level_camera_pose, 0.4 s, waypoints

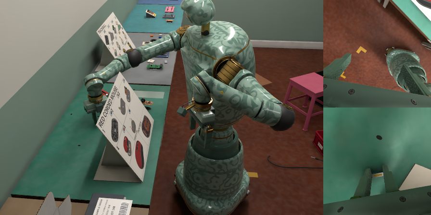R -309 886 1282, 1 100 0, 86 -1 50, 25. L 132 706 927, 0 100 0, -34 0 94, 110. Base. Camera 903, 0 53 85, 100 1 0
R423721571501600500586499550025 L533677482500600500466500594110 B500500500

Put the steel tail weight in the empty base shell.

R423718571501600501585499553015
